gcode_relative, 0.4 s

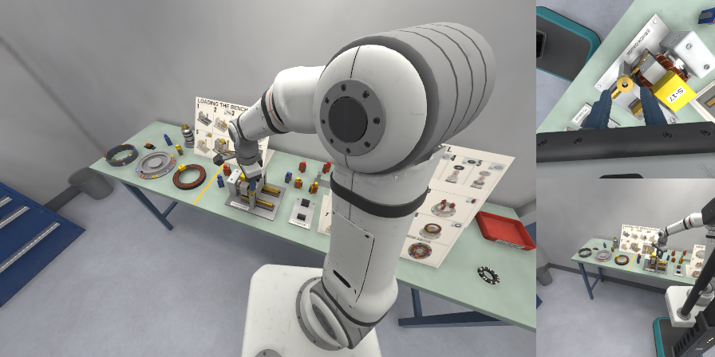R 405 252 182, 1 1 -100, 86 50 1, 38. Base. Head 4 49. Camera 1 156 684, 65 5 -76, 8 -100 0

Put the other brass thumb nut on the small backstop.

G91 G1 X-1.0 Y-0.1 Z38.1
